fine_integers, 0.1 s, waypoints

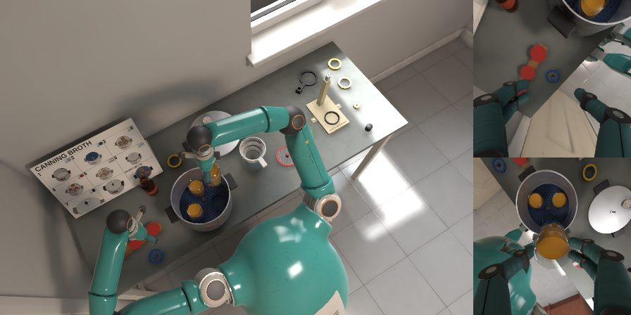R 390 19 355, 0 0 -100, 81 -58 0, 50, tips 0 -34 145, 12 32 146, -12 33 147. L 379 334 221, 0 0 -100, -87 -50 0, 69, tips 0 44 145, 12 -43 147, -12 -43 147. Base. Camera -39 151 1424, 35 -20 -92, -59 -81 -5
38980,1934,35491,-27915,-14385,-15,4958,0,-3410,14502,1151,3232,14632,-1151,3285,14651,37853,33359,22088,27203,-15675,68,6929,0,4384,14534,1151,-4251,14653,-1151,-4259,14652,0,0,0

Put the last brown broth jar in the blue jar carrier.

38082,3463,30197,-27569,-15055,-38,3594,0,-948,13744,1152,1338,14149,-1152,1437,14172,37841,33359,22053,27166,-15880,-9,7056,0,4408,14534,1152,-4262,14644,-1151,-4280,14649,-32,-1,0
